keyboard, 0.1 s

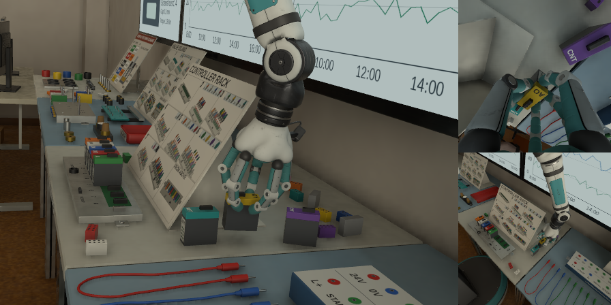R 62 305 909, -16 98 10, -7 9 -99, 29, tips 0 -17 146, 24 -7 145, 11 18 146, -15 26 145, -25 -10 144. Base. Camera 1160, 2 24 97, 100 -9 0

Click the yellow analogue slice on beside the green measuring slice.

> r1 s1 x15 thumb 1 1 0 middle 0 -1 0
